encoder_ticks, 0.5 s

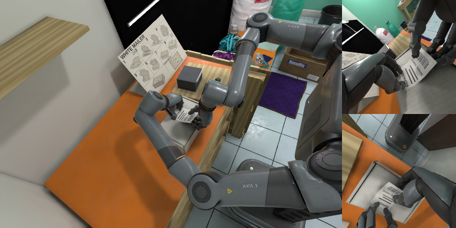R joints 83 35 -81 115 68 -80 -72, 505 60 977, 79 -3 -62, -60 17 -78, 20, tips 17 29 123, 25 64 125, 6 66 125, -14 65 121. L joints 54 37 -41 65 -85 76 109, 599 52 955, 6 -5 -100, 8 100 -4, 22, tips 17 -28 123, 25 -67 125, 6 -67 125, -14 -68 121. Torso joints 666. Camera 290 452 1641, 38 -44 -81, -86 -48 -14
2989,2442,1127,3362,2827,1139,1230,20,17,29,123,25,64,125,6,66,125,-14,65,121,2660,2472,1580,2792,1086,2915,3286,22,17,-28,123,25,-67,125,6,-67,125,-14,-68,121,666

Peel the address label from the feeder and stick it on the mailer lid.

3011,2417,1109,3453,2840,1057,1298,19,17,29,123,25,65,125,6,66,125,-14,66,121,2654,2468,1579,2782,1088,2911,3274,27,16,-23,124,26,-67,125,6,-67,125,-15,-68,121,665
